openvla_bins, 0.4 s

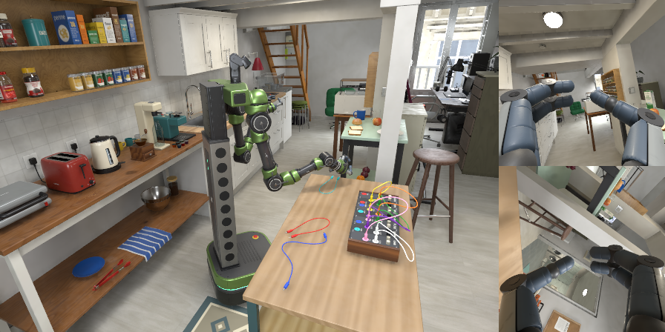R 644 -14 1917, 71 -17 69, -39 -90 18, 20, tips 0 -19 129, 12 19 130, -12 18 131. L 215 -537 2331, 46 -77 45, 88 33 -33, 21, tips 0 20 130, 12 -18 131, -12 -18 131. Base. Camera 877, -5 -92 -39

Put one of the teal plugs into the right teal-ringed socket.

112 141 154 56 94 117 42 128 128 128 128 128 128 128 128 128 128 128 128 128 128 128 42 128 128 128 128 128 128 128 128 128 128 128 128
